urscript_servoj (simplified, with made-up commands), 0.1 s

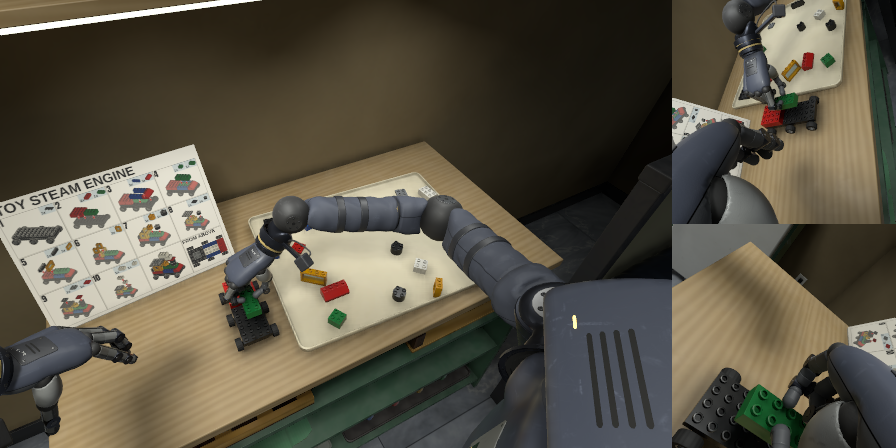R joints 68 47 -65 90 88 -59 -21, 602 -174 84, 4 6 -100, 56 83 7, 8, tips 18 31 107, 18 62 108, 7 44 64, -10 41 57, -22 41 52. L joints 87 23 -53 56 101 -100 -57, 614 131 254, 0 0 -100, 8 100 0, 96, tips 15 12 123, 21 -106 124, 4 -106 125, -13 -107 122, -28 -104 102. Torso joints 634. Base. Camera 216 192 818, 32 -63 -71, -89 -46 2
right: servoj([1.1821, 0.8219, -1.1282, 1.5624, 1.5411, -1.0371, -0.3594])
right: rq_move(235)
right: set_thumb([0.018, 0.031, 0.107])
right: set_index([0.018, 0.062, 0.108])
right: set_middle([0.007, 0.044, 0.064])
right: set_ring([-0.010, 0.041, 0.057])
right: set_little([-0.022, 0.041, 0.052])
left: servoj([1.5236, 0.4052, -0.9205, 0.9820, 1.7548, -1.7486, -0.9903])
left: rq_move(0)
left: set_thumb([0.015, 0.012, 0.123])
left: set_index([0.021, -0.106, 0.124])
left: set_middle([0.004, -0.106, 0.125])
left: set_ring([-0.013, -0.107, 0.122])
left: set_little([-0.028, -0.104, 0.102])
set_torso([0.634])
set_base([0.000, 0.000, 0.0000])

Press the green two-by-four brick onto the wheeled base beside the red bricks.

right: servoj([1.1758, 0.8088, -1.1357, 1.5597, 1.5055, -1.0130, -0.3220])
right: rq_move(255)
right: set_thumb([0.019, 0.039, 0.103])
right: set_index([0.020, 0.053, 0.104])
right: set_middle([0.007, 0.045, 0.063])
right: set_ring([-0.010, 0.042, 0.056])
right: set_little([-0.022, 0.042, 0.051])
left: servoj([1.5232, 0.4055, -0.9202, 0.9832, 1.7552, -1.7484, -0.9895])
set_base([0.000, 0.000, -0.0004])
